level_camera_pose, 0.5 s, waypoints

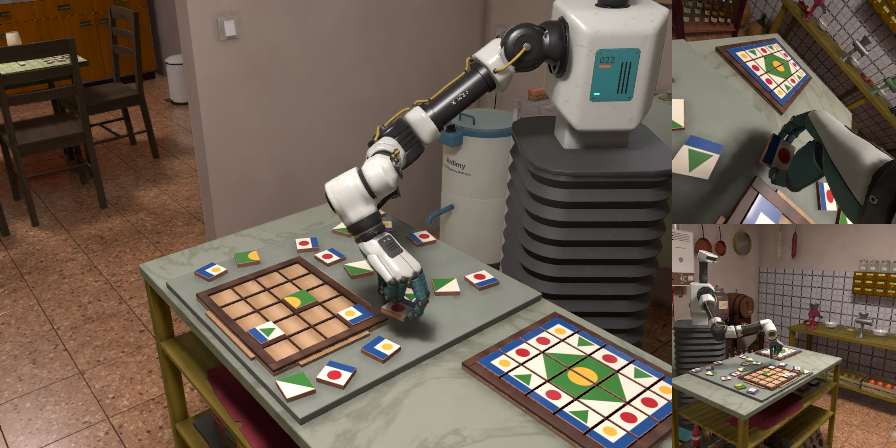R 95 672 1019, 1 100 1, 74 0 -68, 46, tips 15 16 124, 24 77 125, 7 78 125, -10 42 56, -22 42 51. Base. Camera 751, -1 45 90, 100 3 0
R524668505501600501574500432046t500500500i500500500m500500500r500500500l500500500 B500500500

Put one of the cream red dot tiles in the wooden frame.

R508668502500600500521500402031t501512498i499493499m500495499r500499501l501499500
